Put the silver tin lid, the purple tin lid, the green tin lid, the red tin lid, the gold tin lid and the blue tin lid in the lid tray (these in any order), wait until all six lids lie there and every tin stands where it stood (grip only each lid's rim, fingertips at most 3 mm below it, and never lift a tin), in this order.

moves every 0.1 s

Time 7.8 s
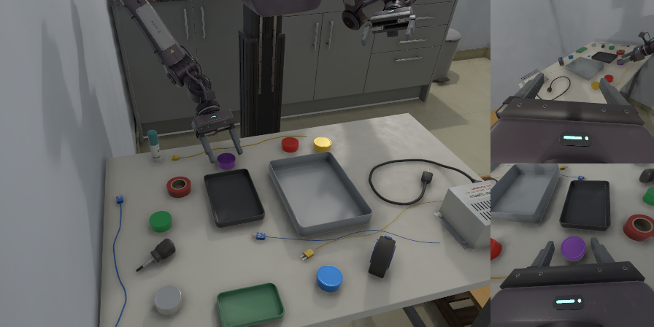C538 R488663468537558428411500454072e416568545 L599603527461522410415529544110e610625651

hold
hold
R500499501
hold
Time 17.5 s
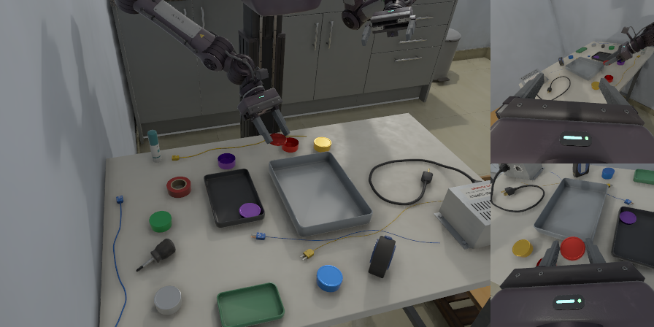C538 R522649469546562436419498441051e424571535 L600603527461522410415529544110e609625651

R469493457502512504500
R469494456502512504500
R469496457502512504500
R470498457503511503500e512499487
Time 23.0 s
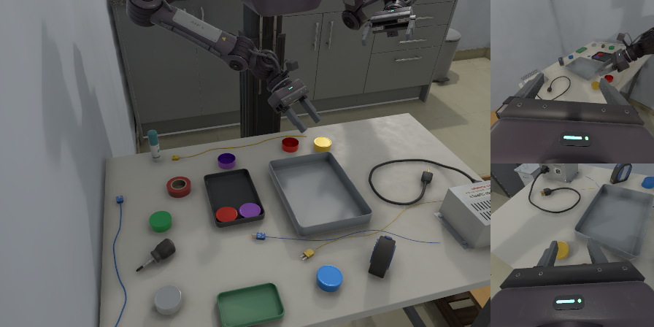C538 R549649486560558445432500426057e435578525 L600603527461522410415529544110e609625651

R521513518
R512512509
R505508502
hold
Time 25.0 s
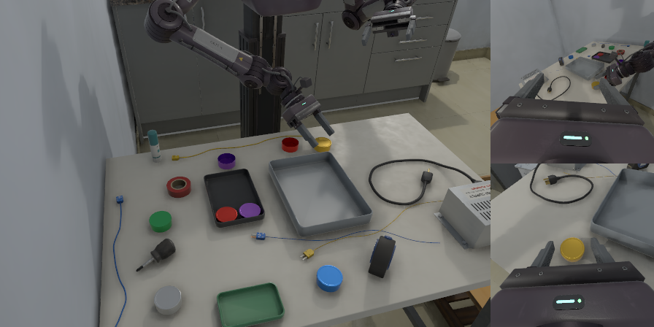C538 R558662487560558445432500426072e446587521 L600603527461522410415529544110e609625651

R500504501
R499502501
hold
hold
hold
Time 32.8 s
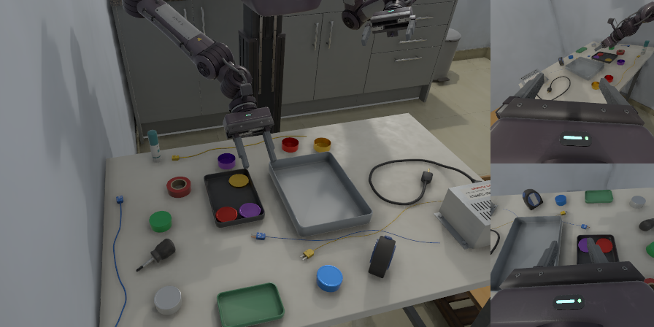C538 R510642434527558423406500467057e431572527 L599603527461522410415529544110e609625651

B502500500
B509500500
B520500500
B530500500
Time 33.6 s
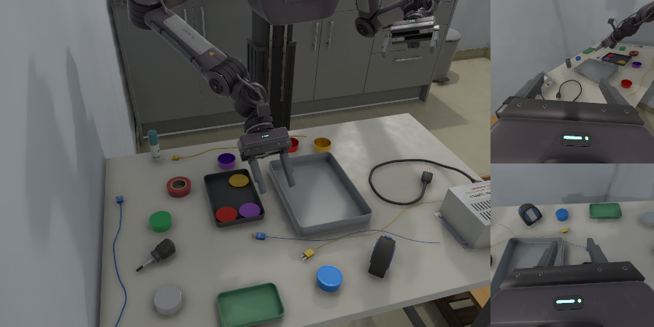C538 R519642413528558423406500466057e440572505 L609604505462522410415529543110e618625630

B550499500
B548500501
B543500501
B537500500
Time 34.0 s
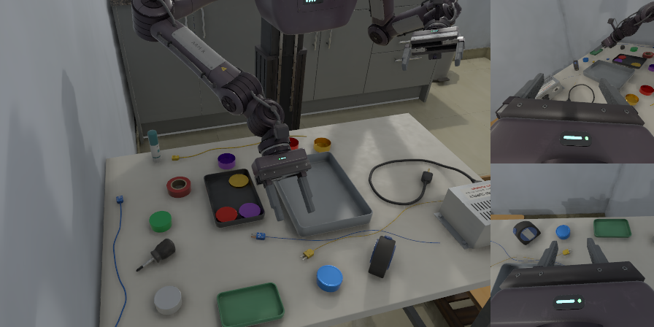C538 R528643391528558423406500466057e448572486 L617604484462522410415529543110e626625611

B529500500
B519500500
B509500500
hold
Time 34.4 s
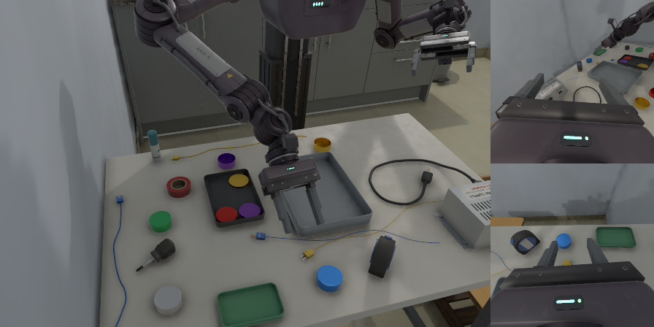C538 R531642384528558423406500466057e451572478 L620604477462522410415529543110e629625602

R500498503
hold
hold
hold
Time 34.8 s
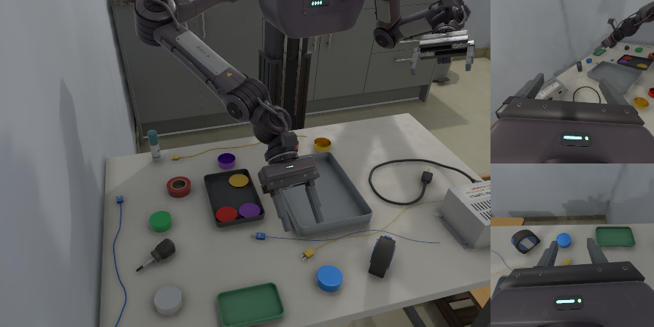C538 R531642385528557423406500466057e451572478 L620603478462522410415529543110e629625602

hold
hold
hold
hold
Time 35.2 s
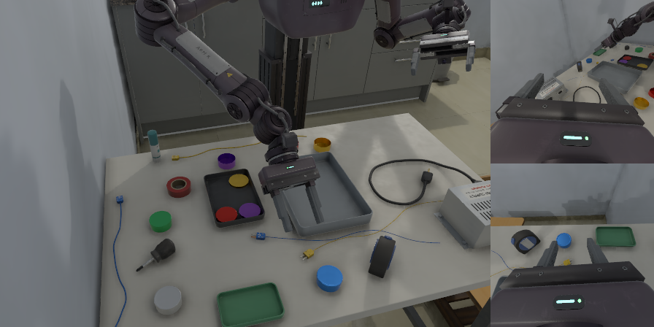C538 R531642385528558423406500466057e451572478 L620603478462522410415529543110e629625602

R505503497500500500515
R511508493499499500500
R518512488498498500500
R522514485498497499500
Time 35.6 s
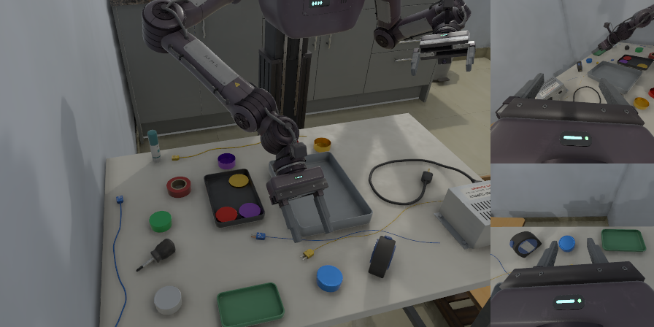C538 R537647381529556423407500464057e456574474 L620603478462522410415529543110e629625602

R521516485498497499500
R515517488498497499500
R509514493
R503509497
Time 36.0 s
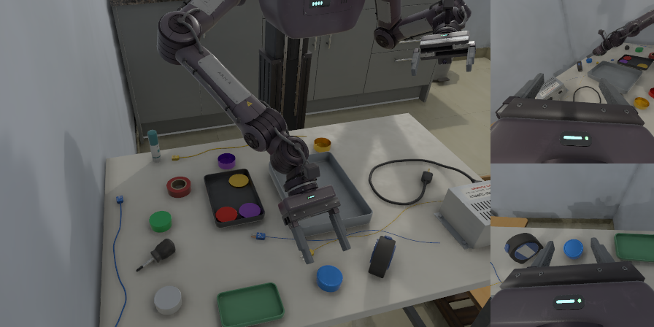C538 R543653375533554423408500461072e464579470 L620603478462522410415529543110e629625602

R501504499
hold
hold
hold
R502503496
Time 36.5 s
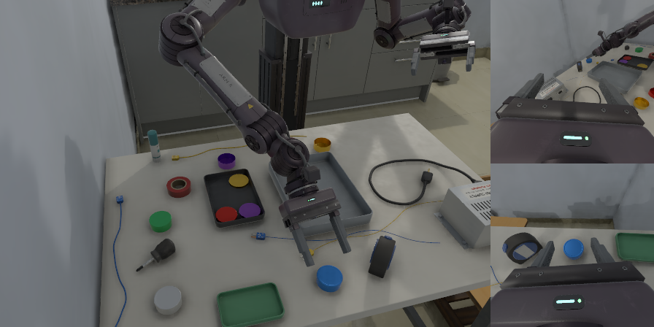C538 R543654375533554423408500461072e465580470 L620603478462522410415529543110e629625602

R504507492
R504511493
R503514495
R502513498
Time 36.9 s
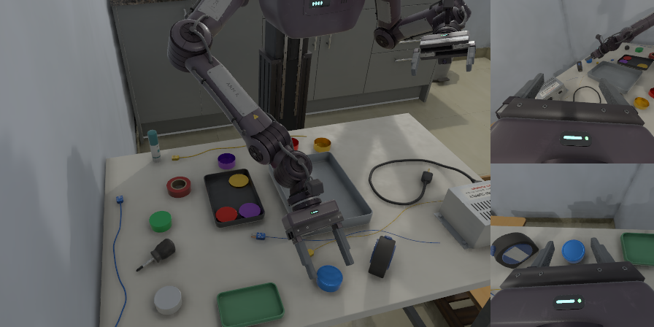C538 R544660372533555423408500461072e470583468 L620603478462522410415529543110e629625602

R501510500
R500507501
R499504501
hold
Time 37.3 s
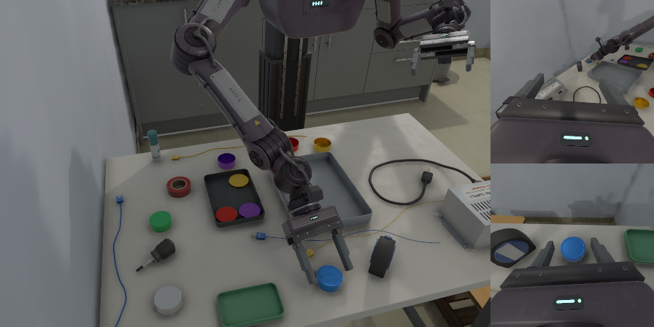C538 R544663371533554423408500461072e472585468 L620603478462522410415529543110e629625602

hold
hold
R500499501500500500475
hold
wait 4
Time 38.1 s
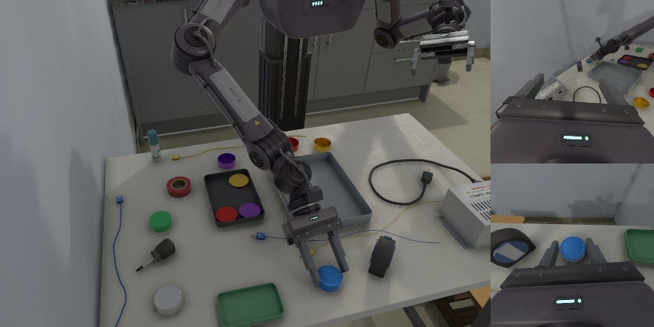C538 R544663371533555423408500461054e472585468 L620603478462522410415529543110e629625602

hold
hold
R500495501500500500495
R500488501
R497481505
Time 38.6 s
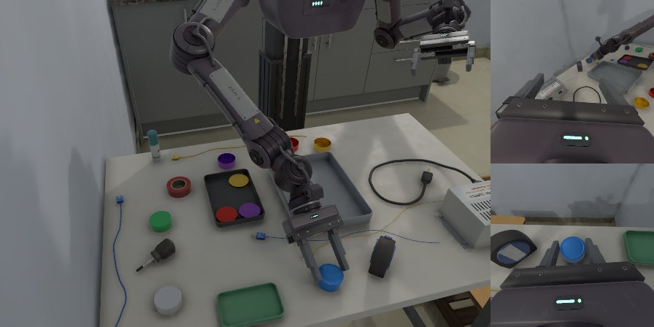C538 R545661371533555423408500461051e471584468 L620603478462522410415529543110e629625602

R492476512
R486476522
R478479532501499499500
R473483540501499497500
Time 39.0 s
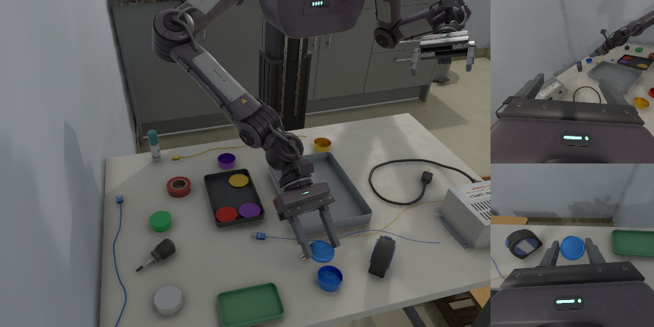C538 R540653378533555423408500461051e458578473 L620603478462522410415529543110e629625602

R471488543501499497500
R471492544501499498500
R471494544501499498500
R470496544501499497500
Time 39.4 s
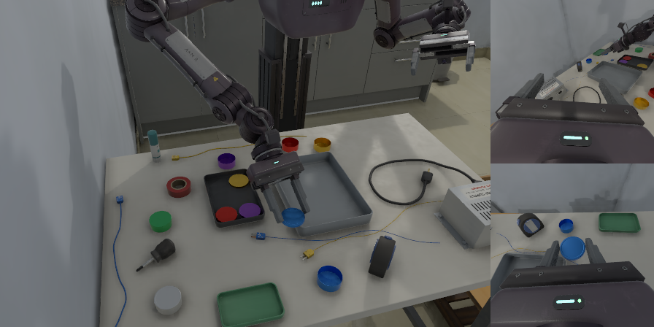C538 R527648397536555424408504460051e443571487 L620603478462522410415529543110e629625602

R470498544501499497500
R470499544501499497500
R470500544501499497500
R471502543
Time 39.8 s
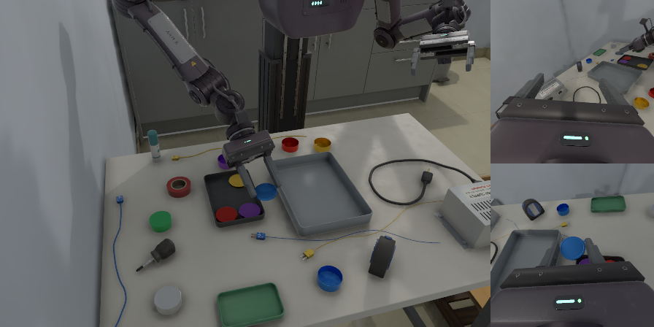C538 R513647416539555426409509459051e433562502 L620603478462522410415529543110e629625602

R472506542501499498500
R475509537e493489521
R479513529500500498500
R487514518
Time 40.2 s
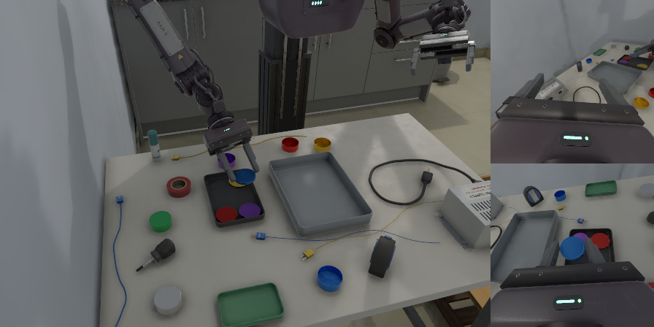C538 R501650433541554427410512458051e429556511 L620603478462522410415529543110e629625602

R493515509
R499510502
hold
hold
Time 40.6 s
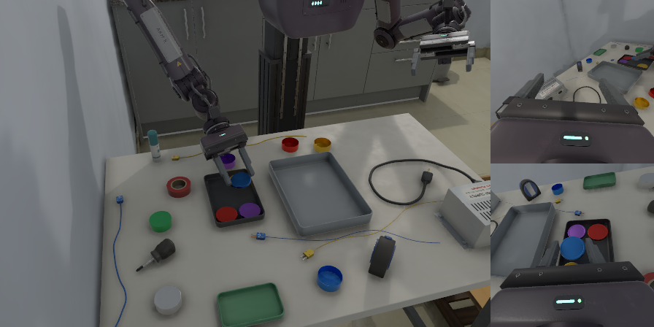C538 R499655436542554427410513458051e430558509 L620603478462522410415529543110e629625602

hold
hold
R502501498503499500500
R504503495506499500500
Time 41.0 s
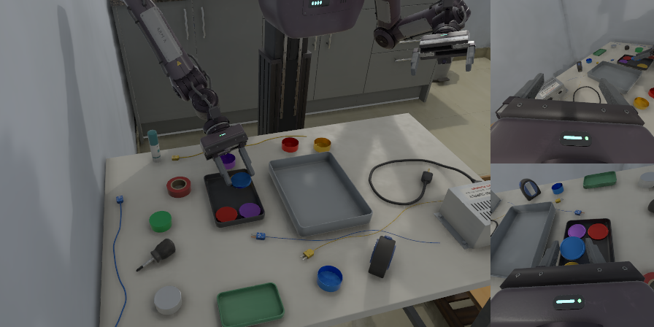C538 R499656436542554427410513458051e430557509 L620603478462522410415529543110e629625602

R504506495508498500500
R503508496510498500500
R501508497510499500500
R501507499508499500500
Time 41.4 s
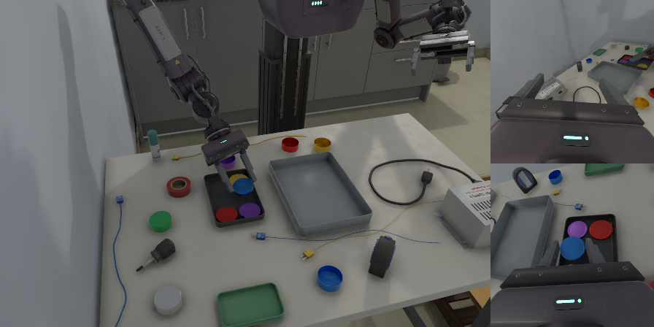C538 R500659433544564437411520459051e430558508 L620603478462522410415529543110e629625602

R500508501506499500500
R501509501
R501507500501500500500
R500505501
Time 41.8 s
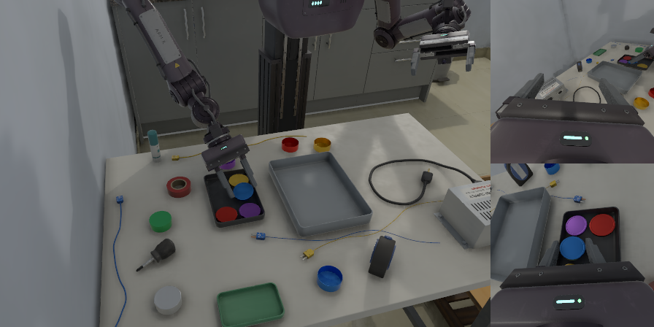C538 R500663433544568441412522459051e431559506 L620603478462522410415529543110e629625602

hold
hold
hold
R500500501500500500514
R500500501500500500506
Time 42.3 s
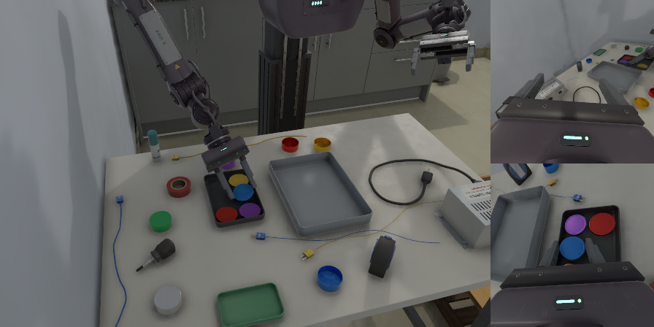C538 R500664433544568441411522459051e431560506 L620603478462522410415529543110e629625602

hold
hold
hold
hold
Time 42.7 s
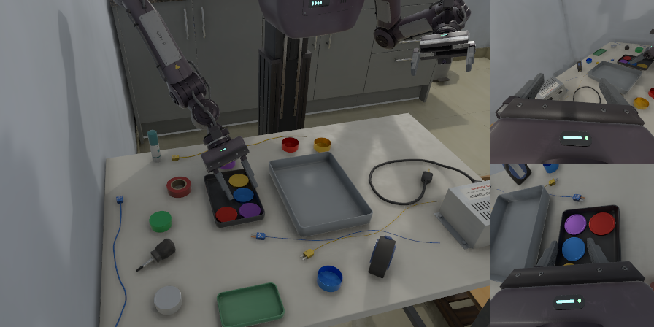C538 R500664433544568441412522459057e431560506 L620603478462522410415529543110e629625602

R501495501
R500489501
R497481500499502500500
R490475498498505501500
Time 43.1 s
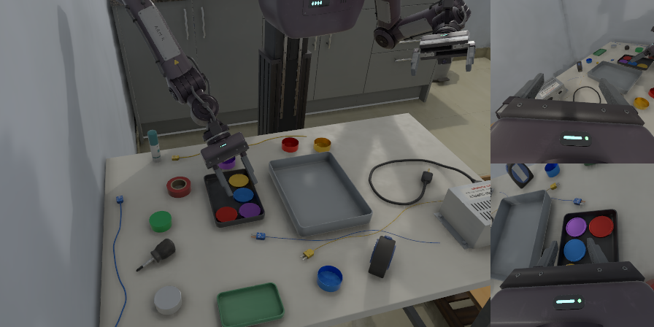C538 R499660432543568441411522460057e430557508 L620603478462522410415529543110e629625602

R482474495497509502500
R473477492496513504500
R467482491495516504500
R466487490494516504500
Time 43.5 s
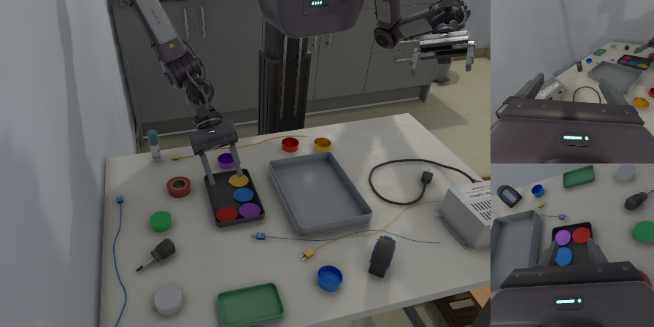C538 R488650429528566430404516476057e428552516 L620603478462522410415529543110e629625602

R467492490495516505500
R467493490496517505500e499502504
R467494490496517505500
R465496489496517506500
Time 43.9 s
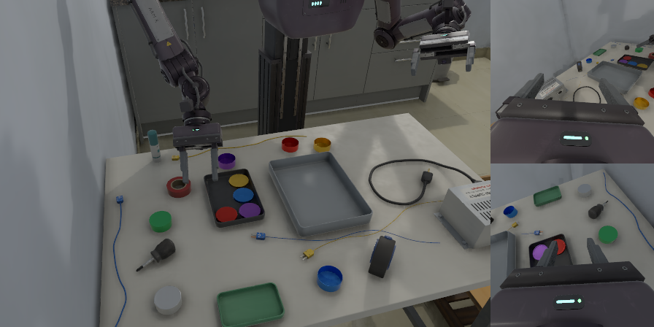C538 R473647424505562422400508500057e428552518 L620603478462522410415529543110e629625602

R464500488496516506500
R463503486496516506500
R466508486498513505500
R473512486
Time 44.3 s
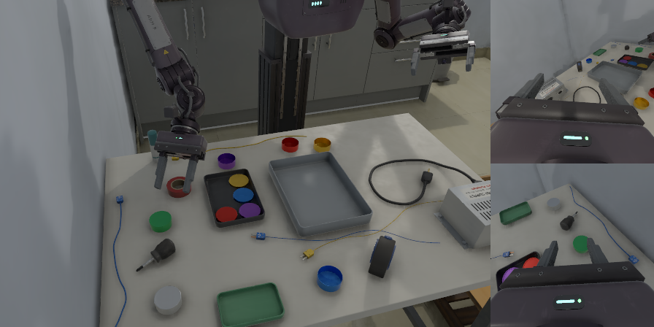C538 R457649417482558420403500523057e429554513 L620603478462522410415529543110e629625602

R482513489499502501500
R490512494
R497507498500500500500
R500502500
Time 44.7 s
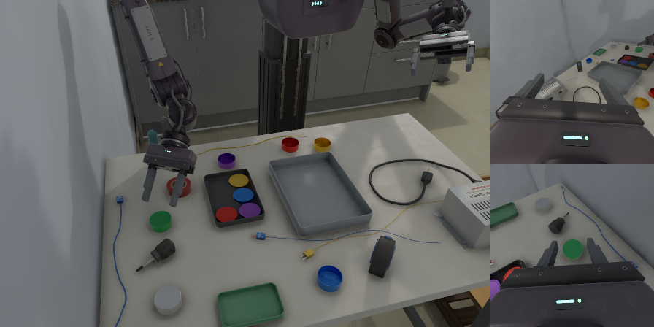C538 R452654414480557420403500524057e430557509 L620603478462522410415529543110e629625602

hold
hold
hold
R500503497500500500515
R499508493
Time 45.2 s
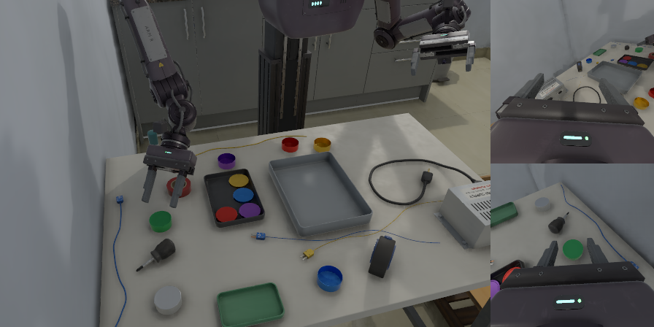C538 R452655413480557420403500524057e430558508 L620603478462522410415529543110e629625602

R499512493
R500514495
R500512498
R500510501
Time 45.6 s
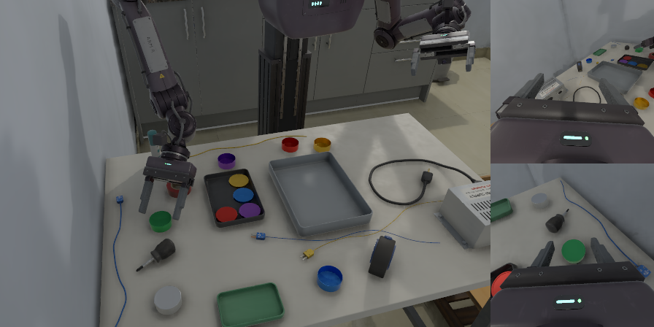C538 R452660410480557420403500524072e432561504 L620603478462522410415529543110e629625602

R501507502
R500503501
hold
hold
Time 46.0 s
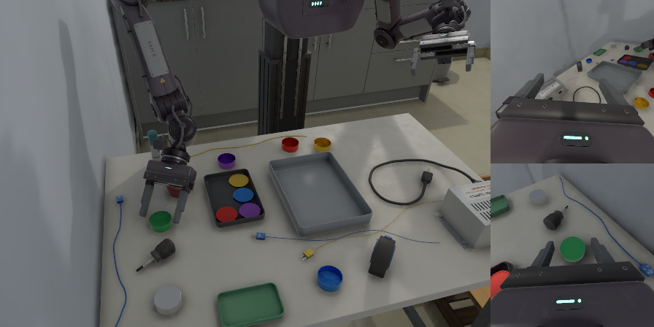C538 R451663410480557420403500524072e432562502 L620603478462522410415529543110e629625602

R501499501
hold
R501499501500500500475
hold
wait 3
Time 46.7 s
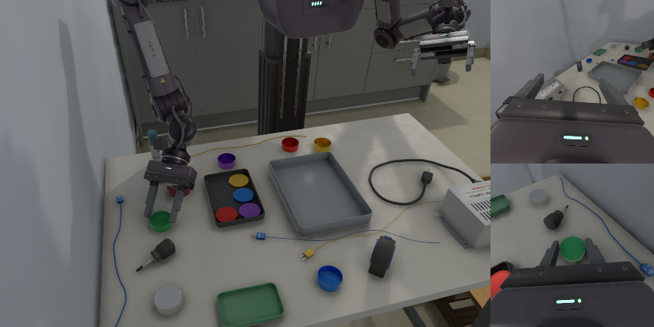C538 R452663410480557421403500524051e432562502 L620603478462522410415529543110e629625602

hold
R500498501
R500492501499500500495
R501485502
R505478506500501500500
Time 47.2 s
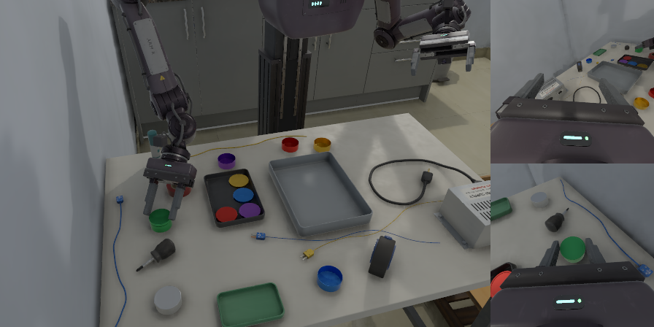C538 R452661410480557420403500524051e432561504 L620603478462522410415529543110e629625602

R509475513502501501500
R517477522503501501500
R525480530503501501500e494491518
R530484535504501502500
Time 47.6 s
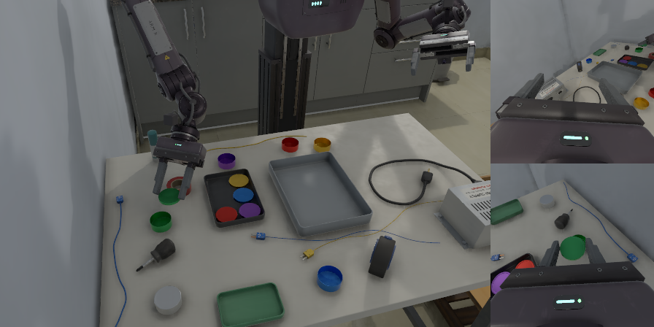C538 R457652417478559422403498526051e429556512 L620603478462522410415529543110e629625602

R531489536505501502500
R531494538505501502500
R532497537505501501500
R531501536505501501500
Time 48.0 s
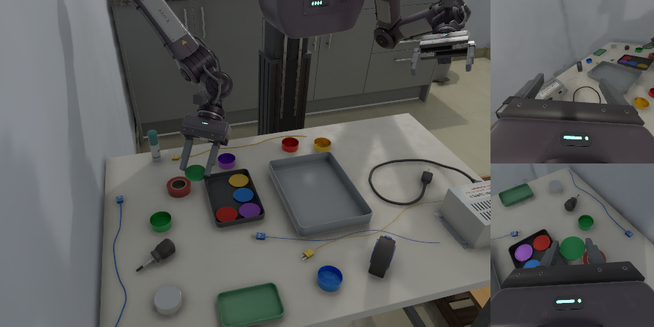C538 R473648435476565428404494527051e428554514 L620603478462522410415529543110e629625602

R529506532504501501500
R523512524503501501500
R516516515502501501500
R508515507
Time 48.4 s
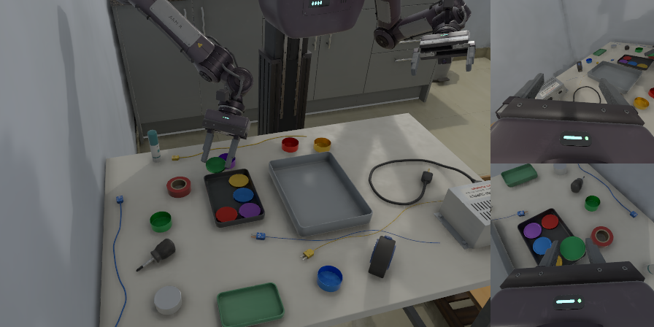C538 R482651445474568431404491528051e431559507 L620603478462522410415529543110e629625602

R502511502
R500506501
hold
hold
